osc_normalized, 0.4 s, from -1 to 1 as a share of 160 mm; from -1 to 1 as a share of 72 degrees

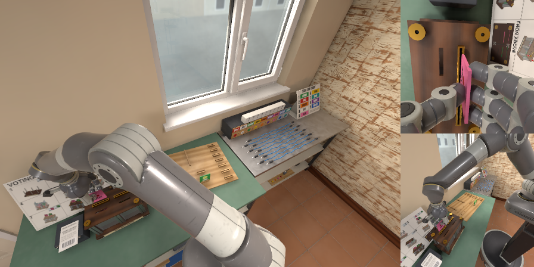R 415 581 264, 13 4 -99, 94 32 14, 0, tips 0 -12 175, 30 9 178, 0 9 178, -30 9 177. Base. Camera 21 145 964, 71 -11 -70, -15 -99 0

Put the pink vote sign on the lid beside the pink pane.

[-0.009, 0.025, -0.089, 0.000, 0.000, 0.000, 1.00, 0.000, 0.000, 0.000, 0.000, 0.000, 0.000, 0.000, 0.000, 0.000, 0.000, 0.000, 0.000, 0.000, 0.000, 0.000]
